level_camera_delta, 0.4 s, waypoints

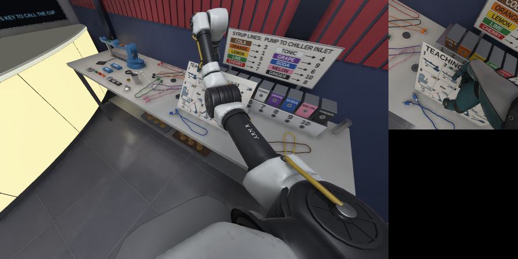R 44 314 679, -40 91 -11, 47 31 83, 32, tips 15 14 124, 15 79 126, 7 43 74, -10 41 66, -22 39 60. Base. Head -25 48. Camera 600, 1 76 64, 100 -1 0

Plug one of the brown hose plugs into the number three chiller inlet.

R597474526512519519500t500500500i500500500m500500500r500500500l500500500 B500500500
